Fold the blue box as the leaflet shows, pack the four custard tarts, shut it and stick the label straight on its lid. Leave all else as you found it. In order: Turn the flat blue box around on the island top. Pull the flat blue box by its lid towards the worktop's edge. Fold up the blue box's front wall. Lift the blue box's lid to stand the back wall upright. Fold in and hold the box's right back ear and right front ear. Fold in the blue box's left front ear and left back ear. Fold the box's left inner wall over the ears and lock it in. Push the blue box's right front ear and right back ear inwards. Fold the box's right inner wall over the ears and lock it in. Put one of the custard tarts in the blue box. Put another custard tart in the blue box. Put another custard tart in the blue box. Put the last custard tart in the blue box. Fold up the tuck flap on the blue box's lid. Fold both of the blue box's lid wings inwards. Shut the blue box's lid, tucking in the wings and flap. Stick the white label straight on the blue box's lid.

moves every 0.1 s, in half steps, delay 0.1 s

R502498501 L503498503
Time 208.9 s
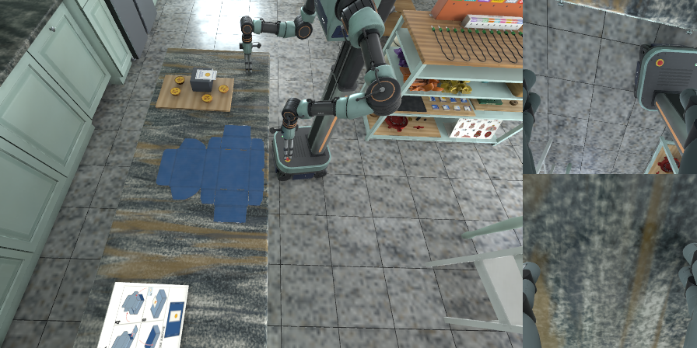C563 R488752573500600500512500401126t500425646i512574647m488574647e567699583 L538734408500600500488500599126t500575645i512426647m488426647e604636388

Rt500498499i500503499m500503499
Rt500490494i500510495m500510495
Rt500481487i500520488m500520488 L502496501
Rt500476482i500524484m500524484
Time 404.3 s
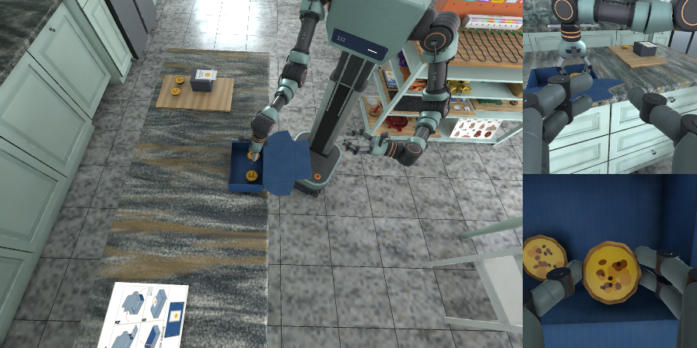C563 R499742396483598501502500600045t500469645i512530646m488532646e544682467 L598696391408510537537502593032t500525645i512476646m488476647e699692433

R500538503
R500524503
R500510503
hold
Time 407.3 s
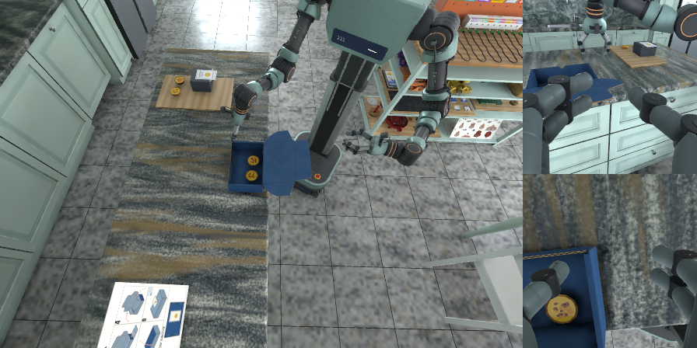C563 R475726424474597503509499600075t500453645i512546646m488546646e533690484 L598696391408510537537502593032t500525645i512476646m488476647e699692433

R431498586502506507500
R431498586502506507500
R428496586501506508500
R430496585501506508500
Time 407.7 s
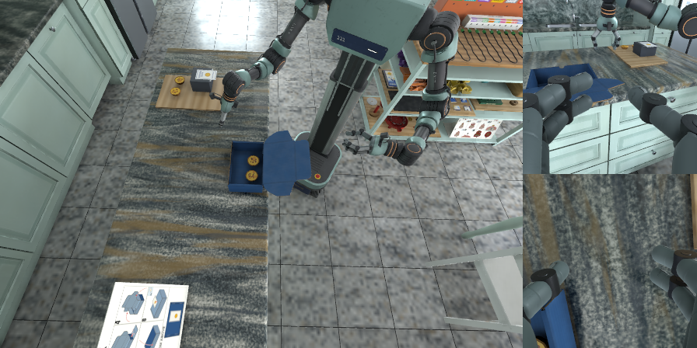C563 R460725442469595505513499599075t500453645i512546646m488546646e523691500 L598696391408510537537502593032t500525645i512476646m488476647e699692433

R431496586502506507500
R431496586502506507500
R431496583501506508500
R431496586501506508500
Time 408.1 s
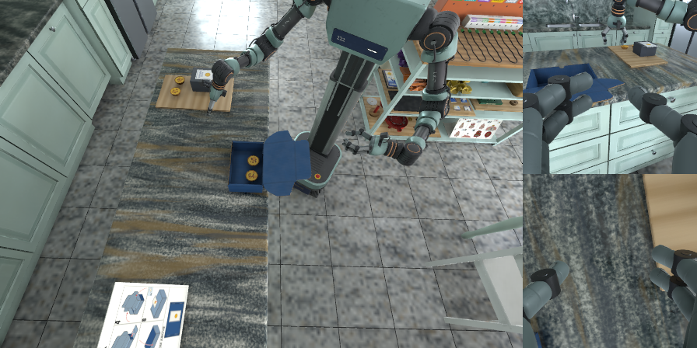C563 R444725460464593508518499598075t500453645i512546646m488546646e512686517 L598696391408510537537502593032t500525645i512476646m488476647e699692433

R431496586501506508500
R431496586501506508500
R431496586503504508500
R431496586503506508500
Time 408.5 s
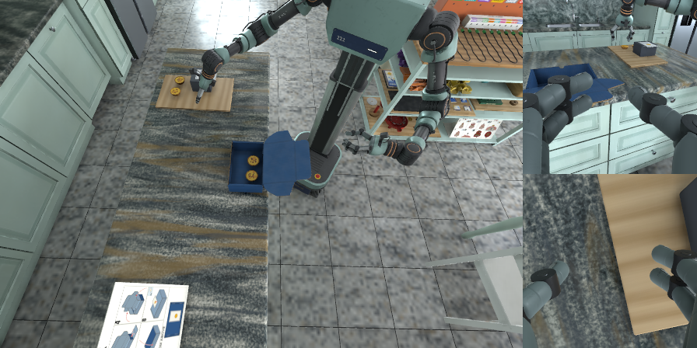C563 R429724478459591510522499598075t500453645i512546646m488546646e505678532 L597696391408510537537502593032t500525645i512476646m488476647e699692433

R432496584501506508500
R430494585501506508500
R432496584501506508500
R432496584501506508500
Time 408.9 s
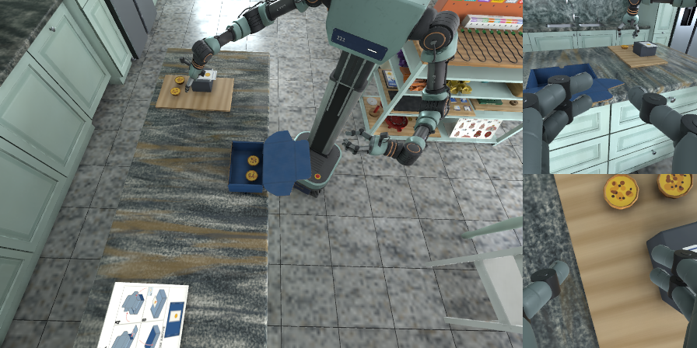C563 R414724496454588513526500596075t500453645i512546646m488546646e500668542 L597696391408510537537502593032t500525645i512476646m488476647e699692433

R436496580501504508500
R463496550
R489496519
R502496501502500501500
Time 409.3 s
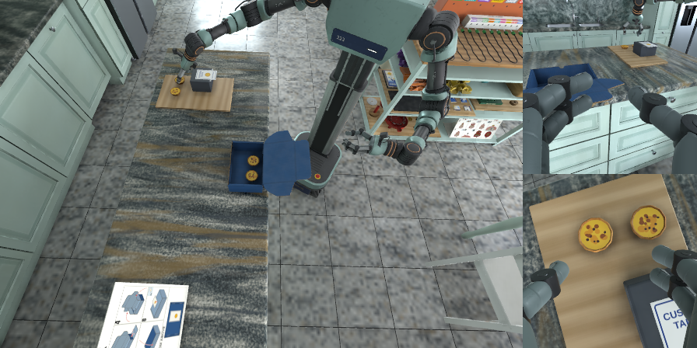C563 R403724509451586514529501596075t500453645i512546646m488546646e497662545 L597696391408510537537502593032t500525645i512476646m488476647e699692433

hold
hold
hold
hold
R504498501
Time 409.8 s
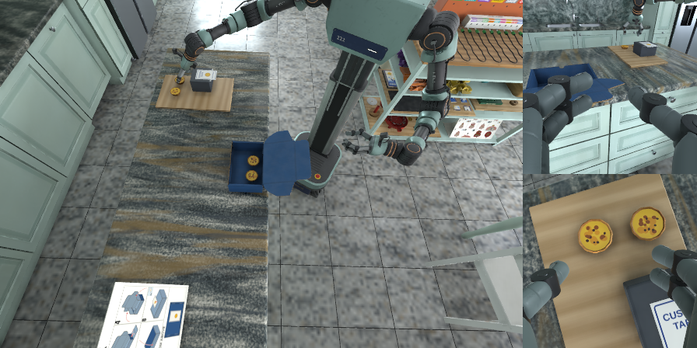C563 R403723509451586515529500596075t500453645i512546646m488546646e497663545 L597696391408510537537502593032t500525645i512476646m488476647e699692433

R506498500
hold
hold
hold
B502496500
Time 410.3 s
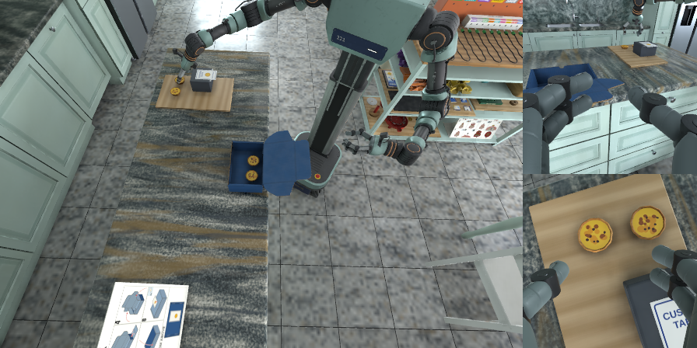C563 R403724509451586515529500596075t500453645i512546646m488546646e497663545 L597696391408510537537502593032t500525645i512476646m488476647e699692433

B509486501
B517475502
B520469502
B517473502
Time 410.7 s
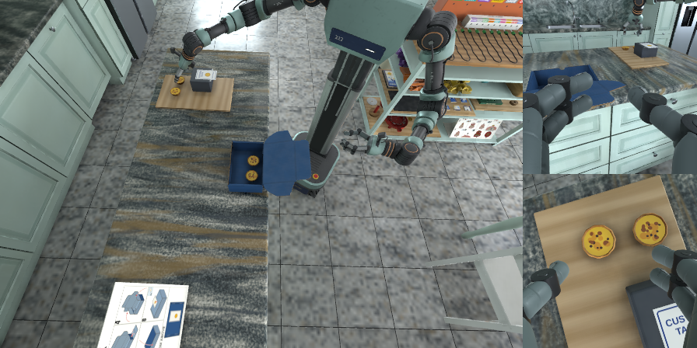C563 R399722508450585514528500596075t500453645i512546646m488546646e491663545 L594696391407510537537502593032t500525645i512476646m488476647e693692433

B509486501
hold
hold
hold
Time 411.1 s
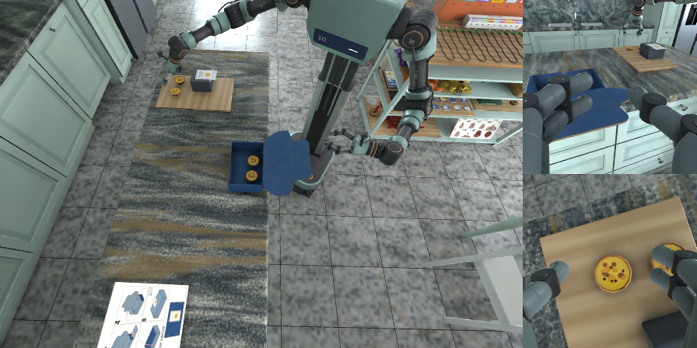C563 R385726507452586514528500596075t500453645i512546646m488546646e482662545 L580696391408511537537502593032t500525645i512476646m488476647e685691433

hold
hold
hold
hold
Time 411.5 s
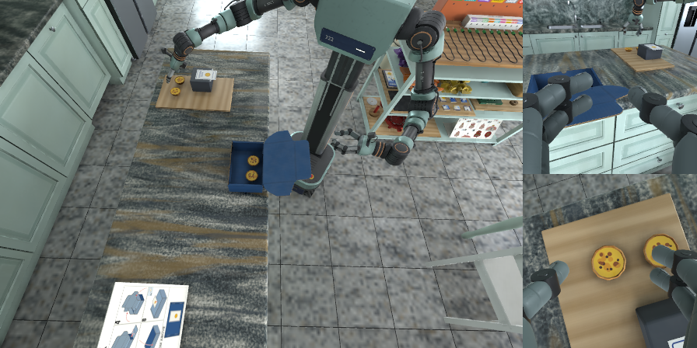C563 R390723507450586514528500596075t500453645i512546646m488546646e483663544 L585696391407510536537502593032t500525645i512476646m488476647e685692433

hold
hold
R506526500
R498562499
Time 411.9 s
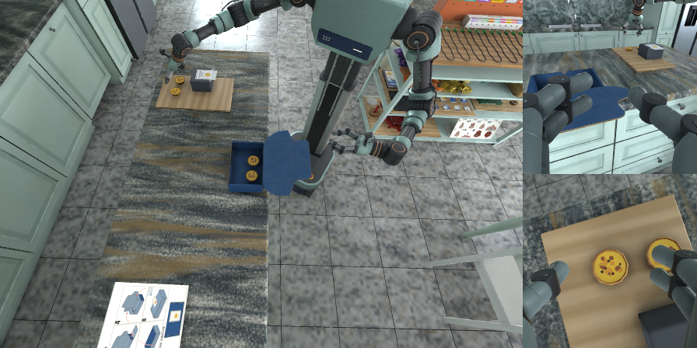C563 R389724508451586514528500596075t500453645i512546646m488546646e482662544 L583696391407510536537502593032t500525645i512476646m488476647e685692433

R497576497
R496566499
R502554501500500503500
R503546503
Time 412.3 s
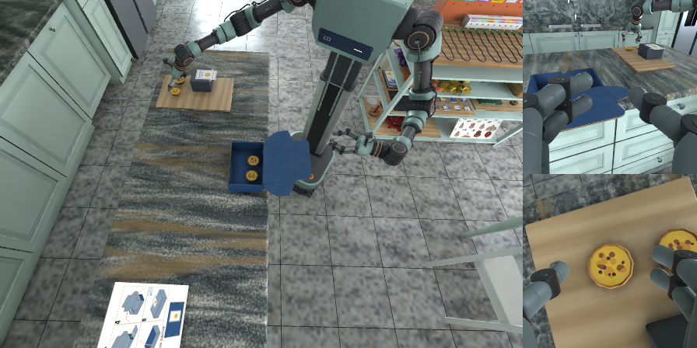C563 R388738507451586514528500596075t500453645i512546646m488546646e485670536 L583696390407510536537502593032t500525645i512476646m488476647e685692433

R503540503
R504538501
R503524500
L500498500
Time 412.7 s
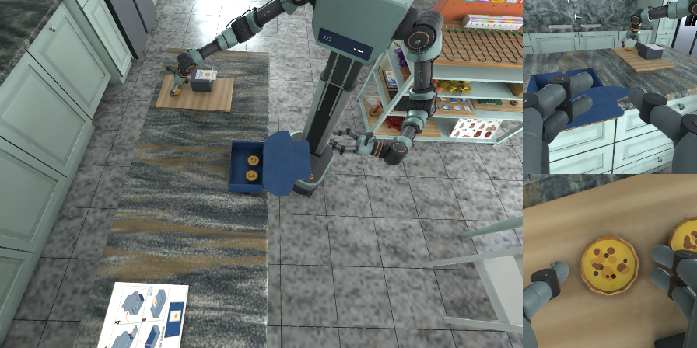C563 R388747507450586514528500596075t500453645i512546646m488546646e486674531 L584696391407510536537502593032t500525645i512476646m488476647e685692433

hold
hold
hold
hold
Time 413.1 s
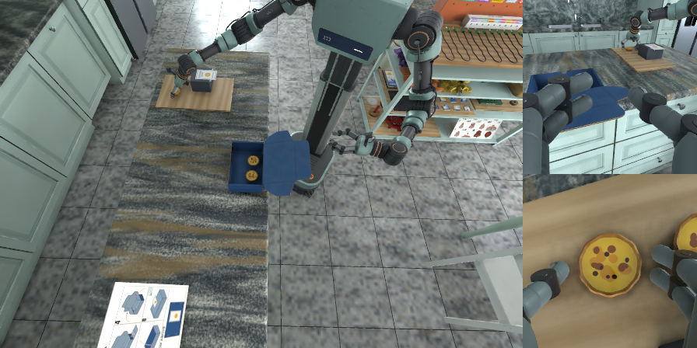C563 R388749507450585514528500596075t500453645i512546646m488546646e486674530 L583696391407510536537502593032t500525645i512476646m488476647e685692433

R502496501
hold
hold
R502496501
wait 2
Rt500505500i500495500m500495500
hold
Rt500505500i500495500m500495500
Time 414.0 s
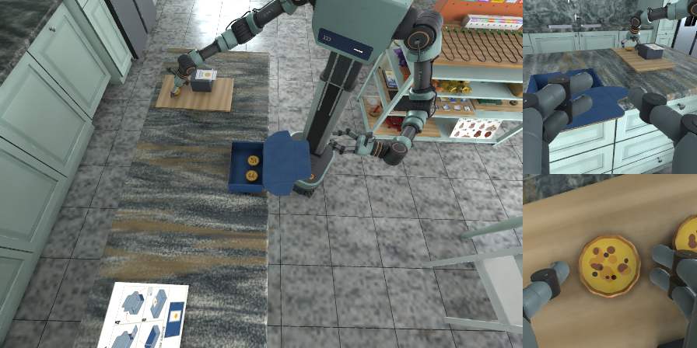C563 R388748507450585514528500596074t500454645i512545646m488545646e486674530 L583696391407510536537502593032t500525645i512476646m488476647e685692433

Rt500505500i500495500m500495500
Rt500505500i500495500m500495500
Rt500505500i500495500m500495500
Rt500505500i500495500m500495500
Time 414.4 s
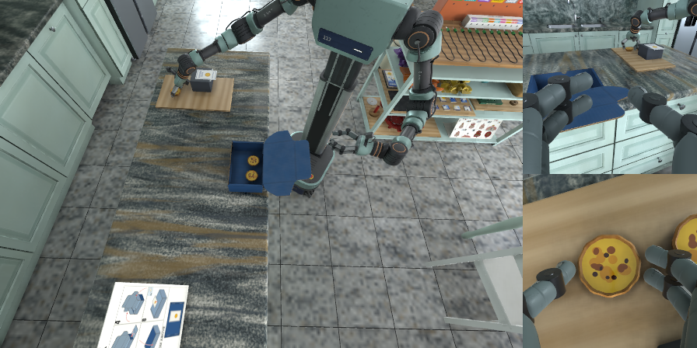C563 R388748507450585514528500596062t500460645i512539646m488539646e486674530 L583696391407510536537502593032t500525645i512476646m488476647e685692433

Rt500505500i500495500m500495500
Rt500505500i500495500m500495500
Rt500505500i500495500m500495500
Rt500499500i500495500m500501500
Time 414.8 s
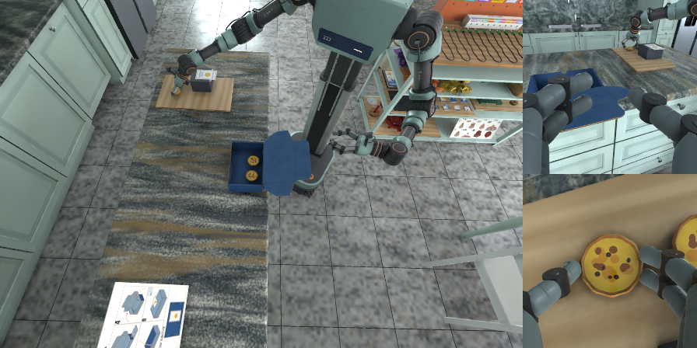C563 R388748507450585514528500596052t500465646i512533647m488534646e486674530 L583696391407510536537502593032t500525645i512476646m488476647e685692433

Rt500499500i500495500m500501500
Ri500495500
Ri500495500
Rt500503500i500498500m500498500
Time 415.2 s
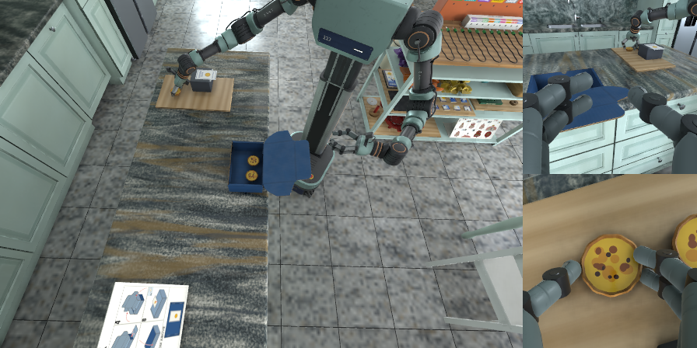C563 R388748507450585514528500596050t500464646i512529647m488535647e486674530 L583696391407510536537502593032t500525645i512476646m488476647e685692433

Rt500506499i500497499m500496499
R502488501
R499470502i500496499m500496500
R497446500i500495499
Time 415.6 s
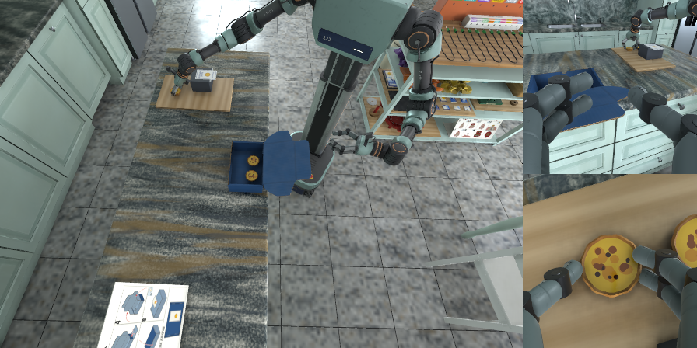C563 R388747507450586515528500596048t500466645i512529647m488533646e486674530 L583696390407510536537502593032t500525645i512476646m488476647e685692433

R503428500
R510414498
R518404492
R532418472
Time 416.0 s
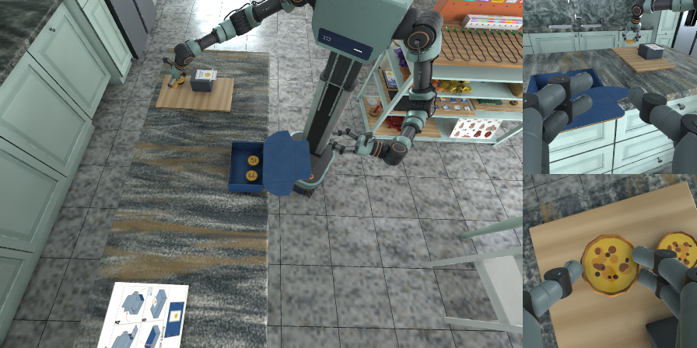C563 R388732507450585515528500596047t500466645i512528647m488533647e485669538 L583696391407510536537502593032t500525645i512476646m488476647e685692433

R550448445500498500500
R561476426500496500500
R568492416
R567498413498496499500
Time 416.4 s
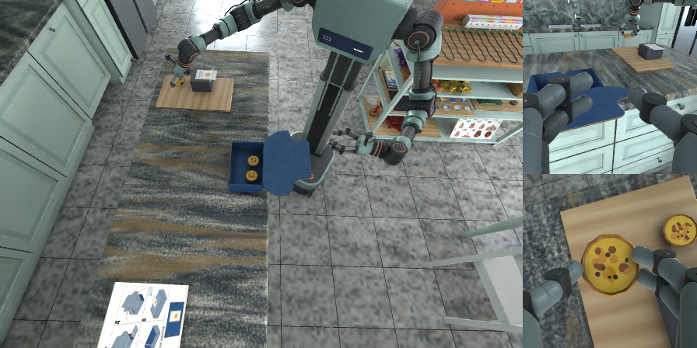C563 R398722494449585514526500596046t500466645i512527647m488532647e484666543 L583696391407510536537502593032t500525645i512476646m488476647e685692433

R567500413498496499500
R566500417500496500500
R569500414500496500500t500505499m500497499
R568500416500496500500
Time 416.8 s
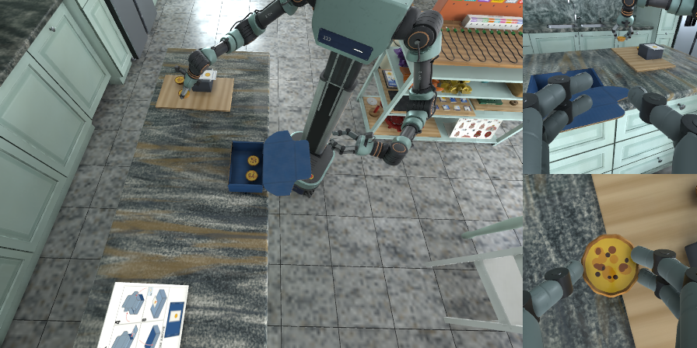C563 R413723476449585512524500597046t500467645i512527647m488532647e490677533 L583696391407510536537502593032t500525645i512476646m488476647e685692433

R568502416500496500500
R566500414500496500500
R567500413500496500500
R569502414500496500500
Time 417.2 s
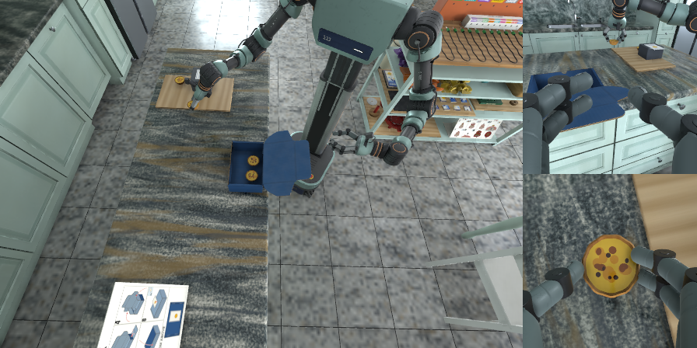C563 R426723457449586510521500598045t500467645i512527647m488532646e499688517 L583696390407510536537502593032t500525645i512476646m488476647e685692433

R568502416500494500500
R566500417
R565500416500496500500
R566502414500496500500
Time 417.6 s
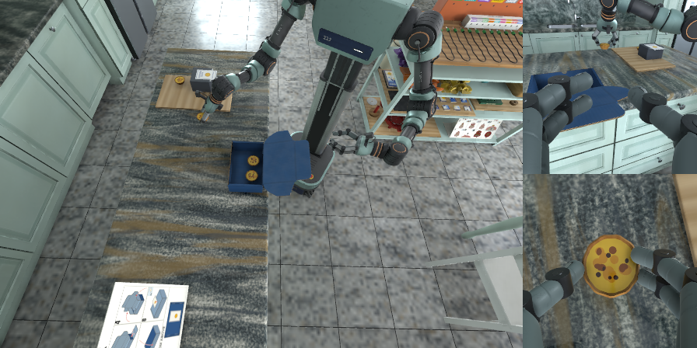C563 R440724438449586509518500598044t500468645i512527646m488532646e511693500 L584696390407510536537502593032t500525645i512476646m488476647e685692433

R568502416500496500500
R568500416499496502500
R568500416499494502500
R568502416
